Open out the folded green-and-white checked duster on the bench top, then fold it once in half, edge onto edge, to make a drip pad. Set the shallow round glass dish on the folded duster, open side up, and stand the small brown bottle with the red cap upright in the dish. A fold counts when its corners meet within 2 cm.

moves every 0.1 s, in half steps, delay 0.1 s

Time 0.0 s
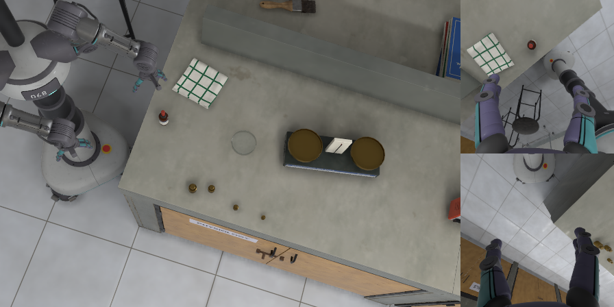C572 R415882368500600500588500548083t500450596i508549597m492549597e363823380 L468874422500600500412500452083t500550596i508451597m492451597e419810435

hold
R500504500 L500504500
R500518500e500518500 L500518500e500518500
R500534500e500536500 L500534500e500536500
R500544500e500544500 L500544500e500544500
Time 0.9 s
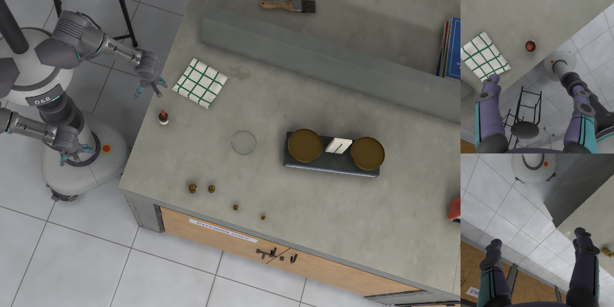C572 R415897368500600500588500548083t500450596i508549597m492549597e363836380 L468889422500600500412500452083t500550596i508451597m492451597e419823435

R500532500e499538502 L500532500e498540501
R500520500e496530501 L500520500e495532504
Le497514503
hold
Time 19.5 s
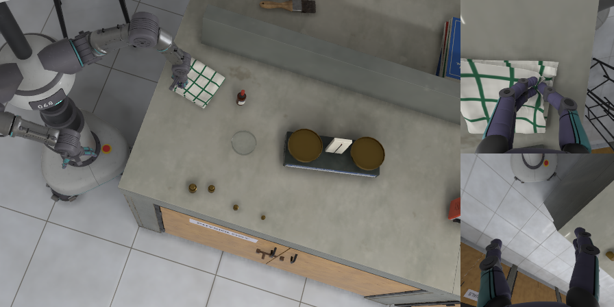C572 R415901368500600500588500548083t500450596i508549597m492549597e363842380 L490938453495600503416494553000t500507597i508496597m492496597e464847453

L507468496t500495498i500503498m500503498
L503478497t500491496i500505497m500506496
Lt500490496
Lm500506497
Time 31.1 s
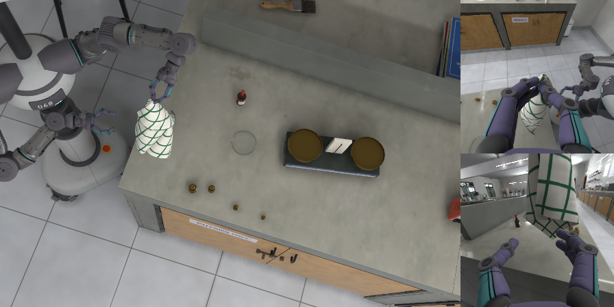C572 R437905402600500501501500400044t500472596i508527597m492527597e354922367 L476840395458559431414500552000t500506596i508497597m492498597e445835440

R509500501474510497500
R509500501469514495500t500503500i500498500m500498500
R509502501467514495500t500505499i500496499m500496499
R511502501467514495500t500501500i500499500m500499500
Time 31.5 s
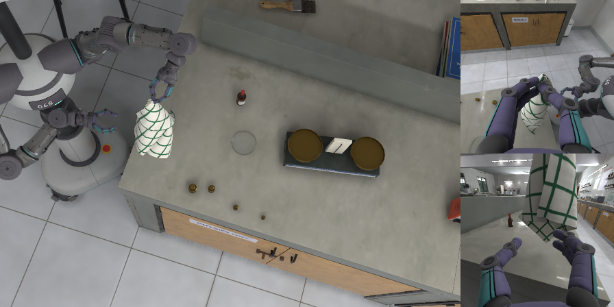C572 R439906402600496493493481402036t500476596i508524597m492524597e357922369 L476840395458559431414500552000t500506596i508497597m492498597e445835440

R511500501467514495500t500503500i500498500m500498500
R511502501467514495500t500506499i500495500m500495500
R511502501469514495500t500500501i500499500m500499500
R509500501469514495500t500499500
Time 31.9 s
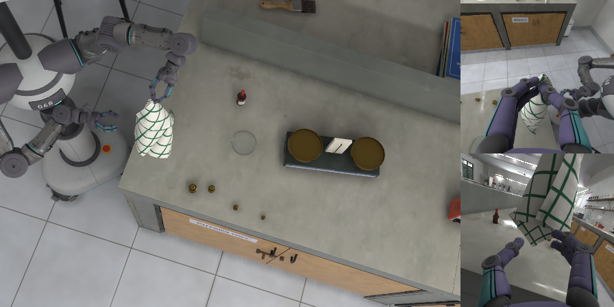C572 R441906402598491485483460410030t500479596i508521596m492521596e360922370 L476840395458559431414500552000t500506596i508497597m492498597e445835440

R509500503468514497500
R511502501468514497500e516502512
R511502501467514495500t500499500
R511502501467514495500
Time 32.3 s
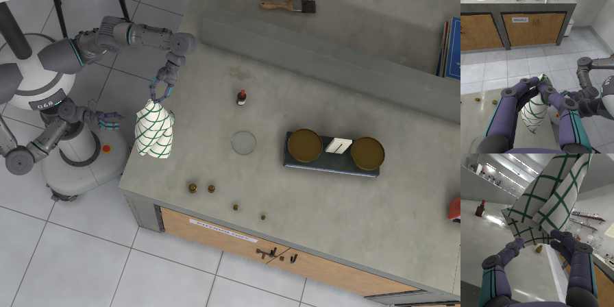C572 R444906402596482477471438427031t500479596i508521596m492521596e365922373 L476840395458559431414500552000t500506596i508497597m492498597e445835440

R511502501469514495500
R511502501469514495500
R511502501467514495500
R509500501467514495500
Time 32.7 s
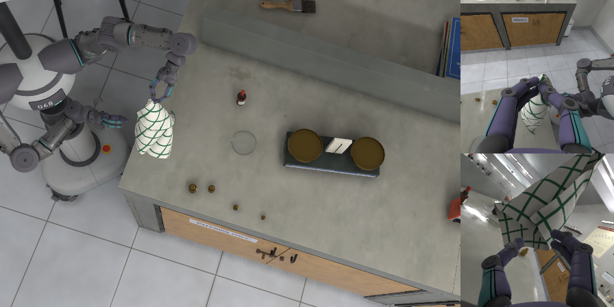C572 R446907402592472472461424448031t500478596i508521596m492521596e368920375 L476840395458559431414500552000t500506596i508497597m492498597e445835440

R508500500467514495500
R511502501468514497500
R511502501470514497500
R511502501469514495500e512498511
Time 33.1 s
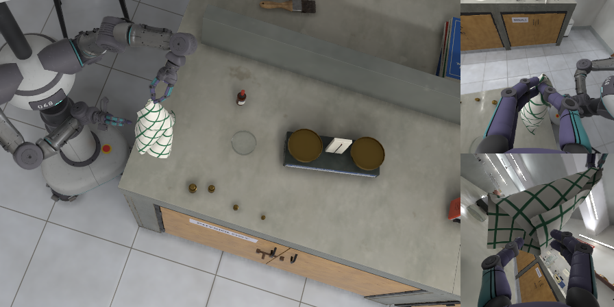C572 R449907403588462471454415473031t500478596i508521596m492521596e372919376 L476840395458559431414500552000t500506596i508497597m492498597e445835440

R511502501467514495500e512498511
R511502501467514495500e511496509
R510502499469514495500
R508502500472512496500
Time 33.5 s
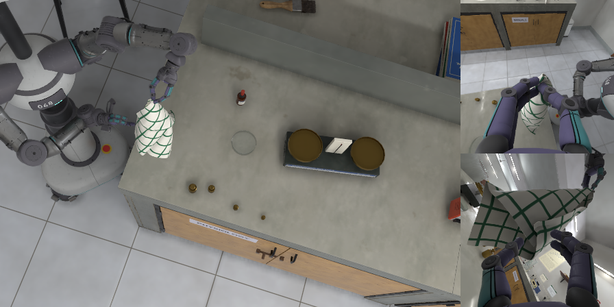C572 R451907403583451473449414500031t500478596i508521596m492521596e375918379 L476840395458559431414500552000t500506596i508497597m492498597e445834440

R508500500476510497500
R504500501485506498500
hold
hold
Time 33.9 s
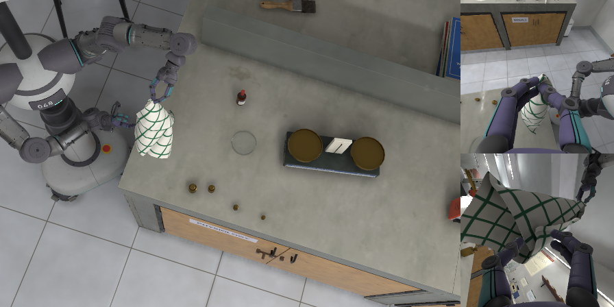C572 R452907403580445475448416516031t500478596i508521596m492521596e376917379 L476840395458559431414500552000t500506596i508497597m492498597e445834440

R500486487502496499500
R503474476502492499500
R511476480
R519480488
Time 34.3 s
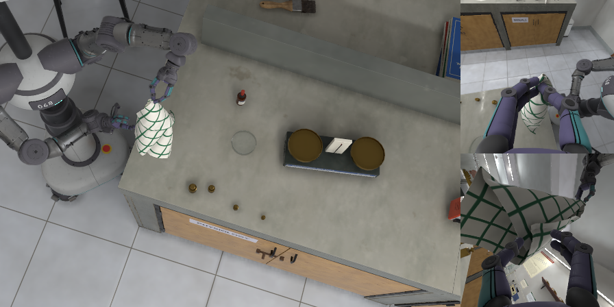C572 R453905400581445477447416514031t500478596i508521596m492521596e375915377 L476840395458559431414500552000t500506596i508497597m492498597e445834440

R525482492
R524484495
R513490496
hold
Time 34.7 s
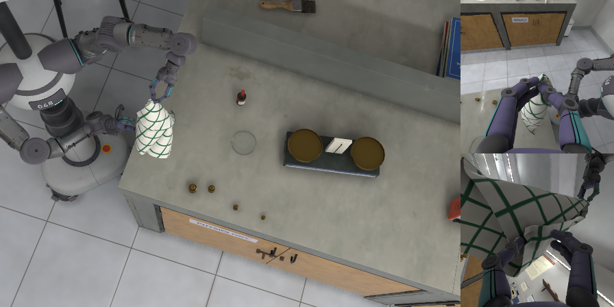C572 R458901398581445478447416514031t500478596i508521596m492521596e378912377 L476840395458559431414500552000t500506596i508497597m492498597e445834440

hold
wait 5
Rt500501500i500499500m500499500
Rt500504500i500496500m500496500
Rt500505500i500495500m500495500
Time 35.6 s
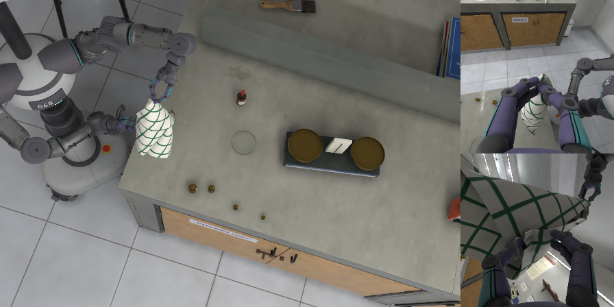C572 R458900398581445478447416514031t500478596i508521596m492521596e378912377 L476840395458559431414500552000t500506596i508497597m492498597e445834440

Rt500505500
Rt500505500i500496500m500496500
Rt500505500i500496500m500496500
Rt500505500i500496500m500496500
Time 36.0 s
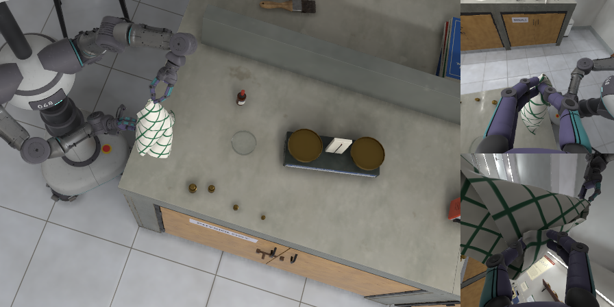C572 R458900398581445478447416514019t500485596i508515596m492515596e378912377 L476840395458559431414500552000t500506596i508497597m492498597e445834440

Rt500505500i500496500m500496500
Rt500505500i500496500m500496500
Rt500505500i500496500m500496500
Rt500505500i500496500m500496500
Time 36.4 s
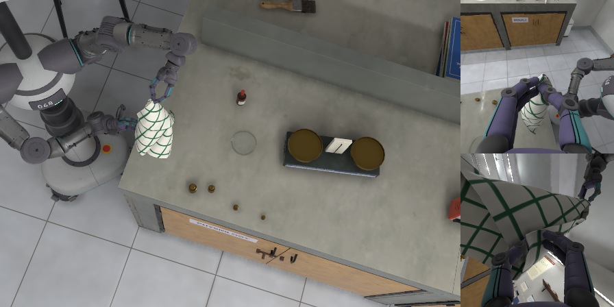C572 R458900398581445478447416514010t500490596i508511596m492511596e378912377 L476840395458559431414500552000t500506596i508497597m492498597e445834440

Rt500505500i500496500m500496500
Rt500505500i500496500m500496500
Rt500505500i500496500m500496500
Rt500505500i500495500m500495500
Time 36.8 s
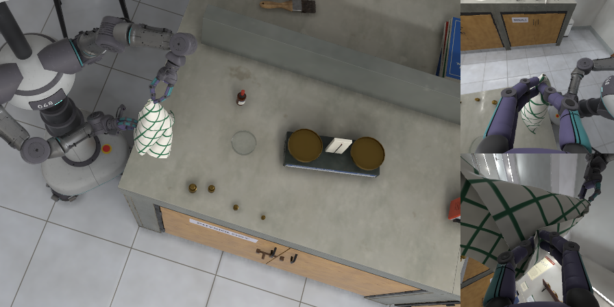C572 R458900398581445478447416514000t500496596i508507597m492507597e378912377 L476840395458559431414500552000t500506596i508497597m492498597e445834440

Rt500505500i500495500m500495500
Rt500506499i500494499m500494499
Rt500503499i500493499m500492499
Ri500492499m500492499
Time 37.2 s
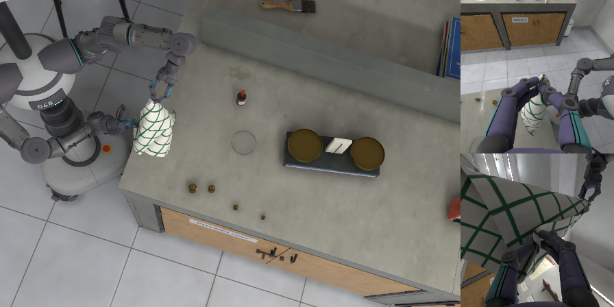C572 R458900398581445478447416514000t500496598i508506598m492506598e378912377 L476840395458559431414500552000t500506596i508497597m492498597e445834440

Ri500492499m500491499
Rt500510496i500494497m500494497
Rt500515493i500491495m500491495
Rt500516493
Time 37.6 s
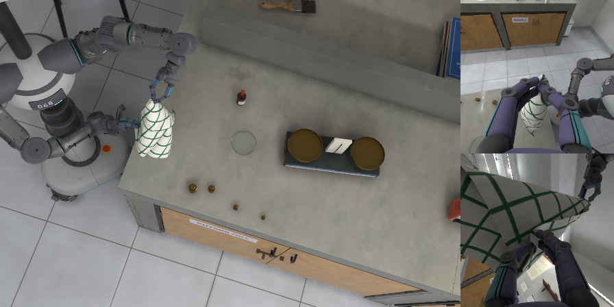C572 R458900398581445478447416514000t500494598i508504599m492504599e378912377 L476840395458559431414500552000t500506596i508497597m492498597e445834440

hold
hold
hold
hold
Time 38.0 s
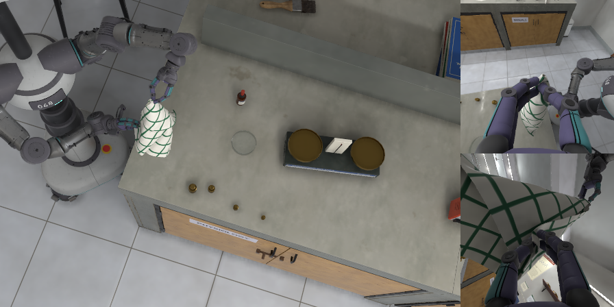C572 R458900398581445478447416514000t500496598i508505598m492505599e378912377 L476840395458559431414500552000t500506596i508497597m492498597e445834440

hold
hold
hold
hold
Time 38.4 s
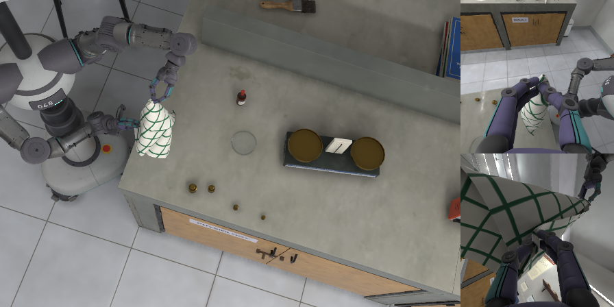C572 R458900398581445478447416514000t500496598i508505598m492505599e378912377 L476840395458559431414500552000t500506596i508497597m492498597e445834440

hold
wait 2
R485486500
R471472501
R468470497
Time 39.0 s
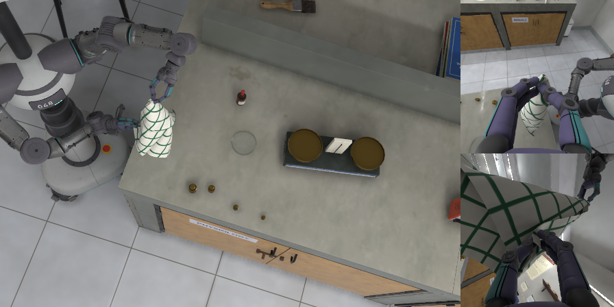C572 R456898398581445478447416514000t500496598i508505598m492505599e376911375 L476840395458559431414500552000t500506596i508497597m492498597e445834440

R472476498
R484486501
R494494500
hold
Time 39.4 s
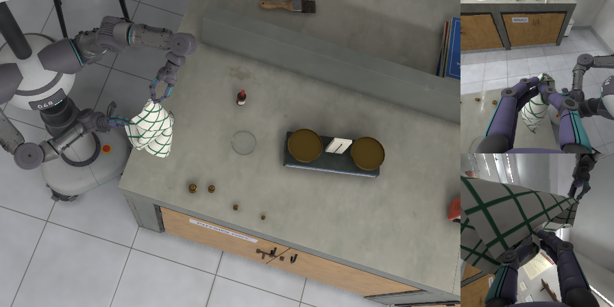C572 R451894397581445478447416514000t500496598i508505598m492505599e374910372 L476840395458559431414500552000t500506596i508497597m492498597e445834440

hold
hold
hold
hold
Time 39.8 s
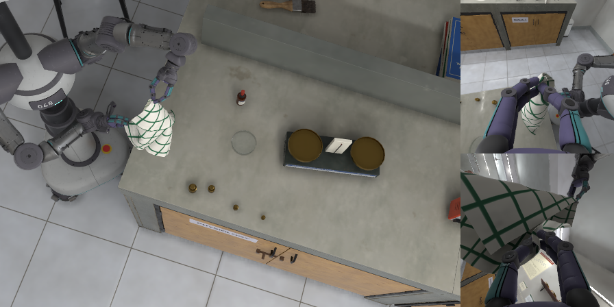C572 R451894397581445478447416514000t500496598i508505598m492505599e374909372 L476840395458559431414500552000t500506596i508497597m492498597e445834440

hold
hold
hold
hold
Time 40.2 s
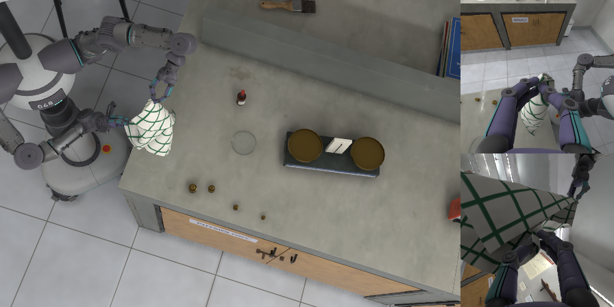C572 R451894397581445478447416514000t500496598i508505598m492505599e374909372 L476840395458559431414500552000t500506596i508497597m492498597e445834440

hold
hold
hold
hold
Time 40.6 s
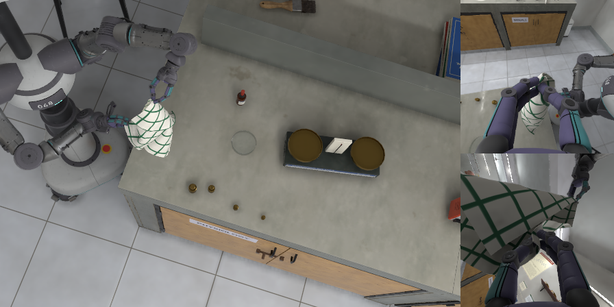C572 R451894397581445478447416514000t500496598i508505598m492505599e374910372 L476840395458559431414500552000t500506596i508497597m492498597e445834440

hold
hold
hold
hold
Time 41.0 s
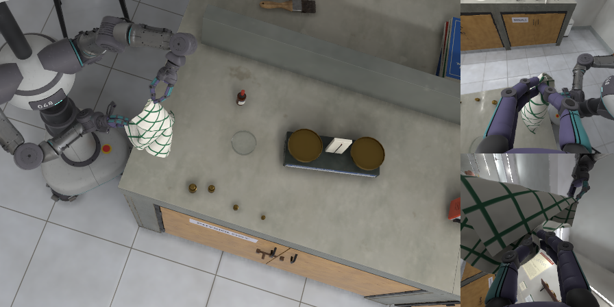C572 R451894397581445478447416514000t500496598i508505598m492505599e374910372 L476840395458559431414500552000t500506596i508497597m492498597e445834440

hold
hold
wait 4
R500488506512496505500e499506502 L510504512505500490500
R499476511527492506500 L522508523509500483500
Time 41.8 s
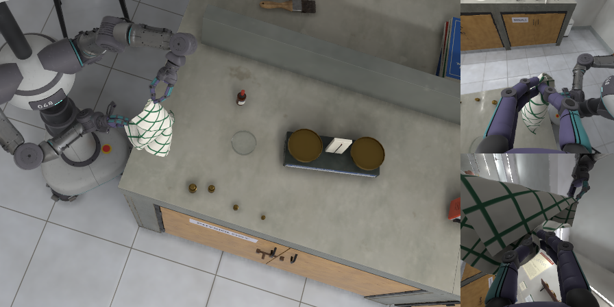C572 R451894397581446477448416513000t500496598i508505598m492505599e374910372 L476840395459560431414500552000t500506596i508497597m492498597e445834440

R497470511531490505500 L527510527511500480500
R497470511533490507500 L530512529513498479500
R497470511533490507500 L530512531514498477500
R495468512533490507500 L532512530516500476500
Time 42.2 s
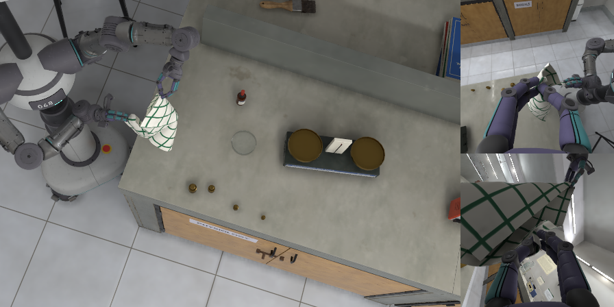C572 R451887400586457472452413488000t500496598i508505598m492505599e375910373 L483843401470571437415509551000t500506596i508497597m492498597e447836441

R495468512533490507500 L532514530516500476500
R497470511533490507500 L532514530514498477500
R497470511533490507500 L530512531513498475500
R497468509533490507500e512500513 L531512532513498475500
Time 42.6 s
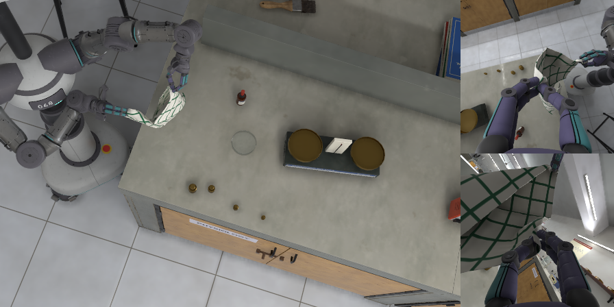C572 R450881402590469469459417462000t500496598i508505598m492505599e378908374 L490846408484582445417519552000t500506596i508497597m492498597e449836442

R497468511533490507500 L530514531514498477500
R499472511533490507500 L530516529514500477500
R502476508533490505500 L531518526514500477500
R504480507533490507500e514488510 L530518524514498477500
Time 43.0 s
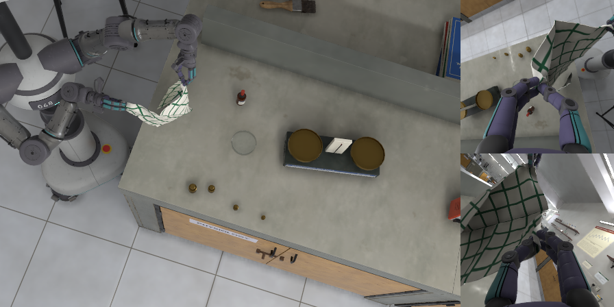C572 R450875404593481470466427441000t500496598i508504598m492505598e380908377 L497849414498589454420527554000t500506596i508497597m492498597e448836442

R507484508533490507500e514478506 L528520523513498475500
R509488508533490507500e511476501 L528522523513500475500
R510490505533490507500e508478498 L528524523514500477500
R512490505533490507500e508476500 L529526520514498477500
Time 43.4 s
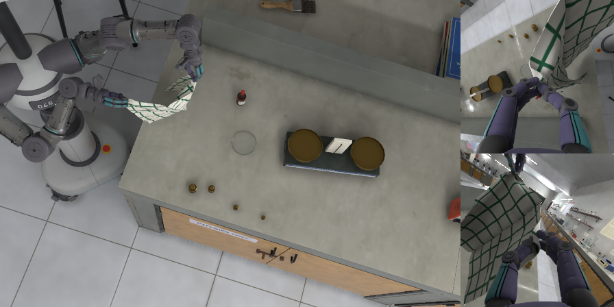C572 R452872406597495474476445420000t500496598i508504598m492504598e383903378 L504854420517592464426536557000t500506596i508497597m492498597e445834440

R512490505533490507500e509476501 L529526520514498477500
R512490507533490507500e506478498 L527524521516498476500
R511490507533490507500e506478500 L527524521516498476500
R510490505533490507500e504480499 L527524519514500477500
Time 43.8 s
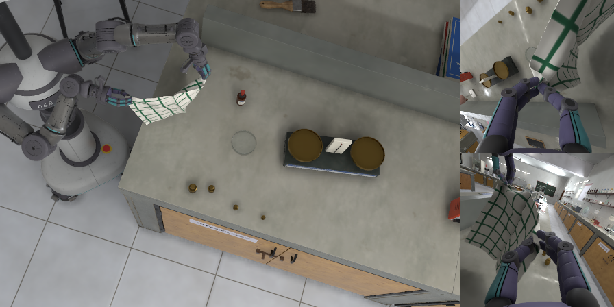C572 R454870407598505481484464408000t500496598i508504598m492504598e385899378 L510860425532591474432541560000t500506596i508497597m492498597e443834438

R512490505533490507500e501482496 L527524519512500478500
R512490505533490505500e501480496 L524522518513498479500
R510492505529492506500e501478496 L521518514511498482500
R507494504525492505500e498484494 L516514512508500485500
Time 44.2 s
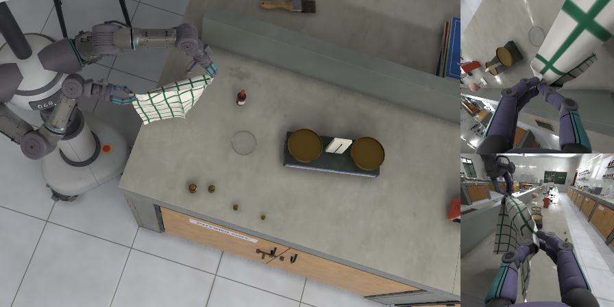C572 R457868409599513491493488401000t500496598i508504598m492504598e385894378 L517865429547586483439546564000t500506596i508497597m492498597e441834435

R505496503515496502500 L509508508
R500498500504500501500 L503502503501500498500
hold
Lm500503499
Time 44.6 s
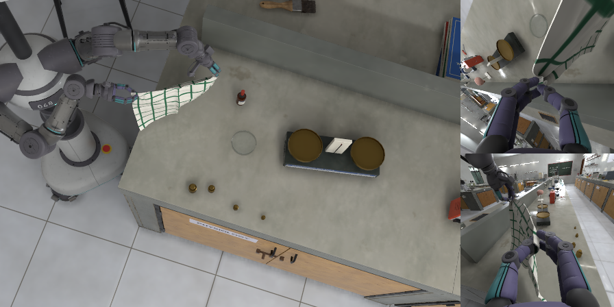C572 R458867409599516496496500400000t500496598i508504598m492504598e385892377 L519867431553584487442548566000t500506596i508497597m492501596e441834435

hold
hold
hold
hold
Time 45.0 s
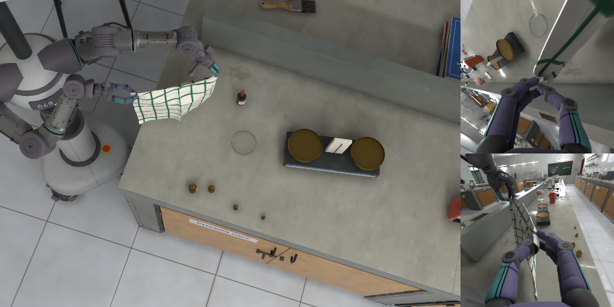C572 R458867409599516496496500400000t500496598i508504598m492504598e385892377 L519867431553584487442547566000t500506596i508497597m492501596e441835435

hold
hold
hold
hold
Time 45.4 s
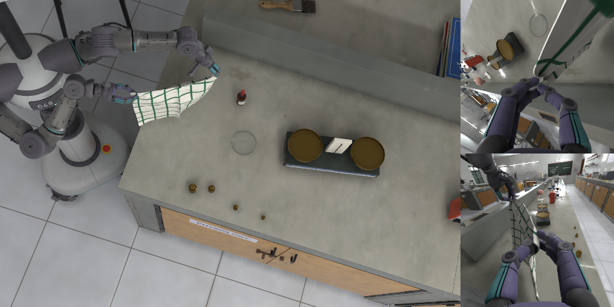C572 R458867409599516496496500400000t500496598i508504598m492504598e385892377 L519867431553584487442547566000t500506596i508497597m492501596e441835435

hold
hold
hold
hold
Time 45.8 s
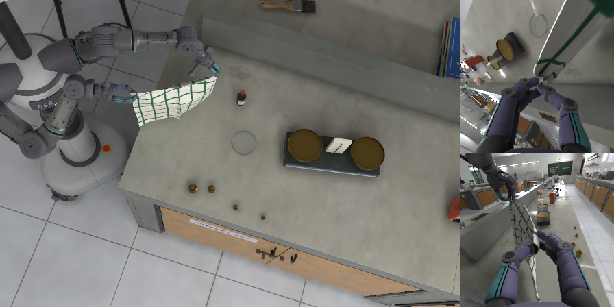C572 R458867409599516496496500400000t500496598i508504598m492504598e385892377 L519867431553584487442547566000t500506596i508497597m492501596e441835435

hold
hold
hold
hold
